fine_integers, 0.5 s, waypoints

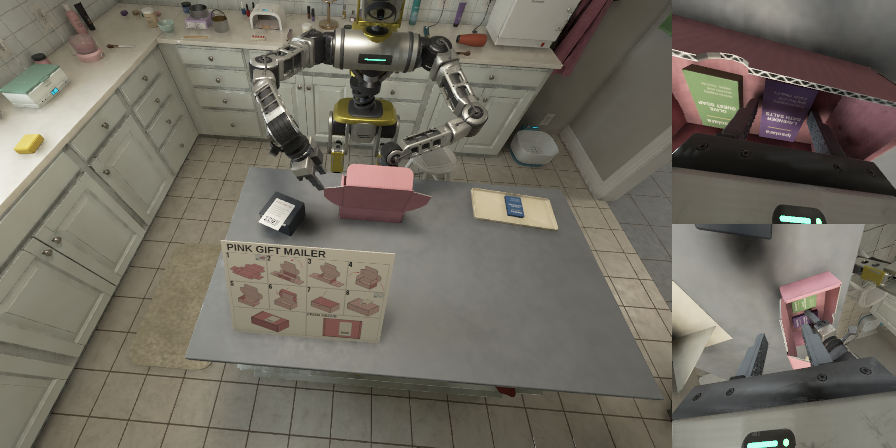R 569 -157 1092, -10 41 -91, -99 3 13, 48. L 476 63 880, 21 -1 -98, 3 100 0, 69. Base. Camera 1146 -100 1715, -56 -1 -83, -5 100 3
56883,-15701,109235,-19765,20895,5554,4801,47617,6330,88040,500,29298,-104,6940,0,0,0

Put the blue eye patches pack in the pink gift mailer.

56888,-15671,109242,-19766,20895,5552,4801,46672,6413,95832,503,29310,-97,6940,1,1,2
